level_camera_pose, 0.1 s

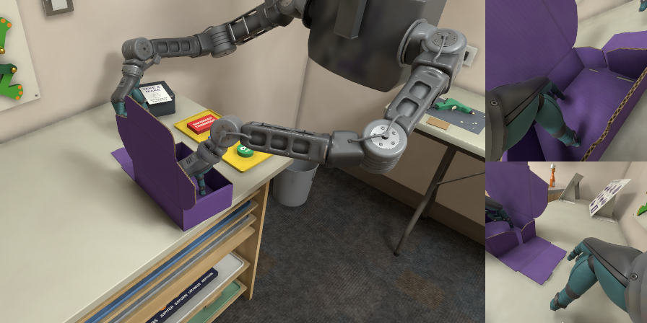R -279 706 1076, 31 92 -25, -61 -2 -80, 62, tips 15 -5 125, 15 99 125, 6 43 74, -10 40 66. L -98 741 796, 0 100 1, 94 0 34, 57, tips 14 2 125, 15 -96 126, 6 -44 73, -10 -40 65. Base. Camera 1577, 5 61 79, 100 -8 0
R430676519531592475439498420062t500500500i500500500m500500500r500500500 L475685449500600501594500534057t500500500i500500500m500500500r500500500 B500500500

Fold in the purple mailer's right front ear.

R431677519531592475439499420062 L477688449500600500594500534059t501502500
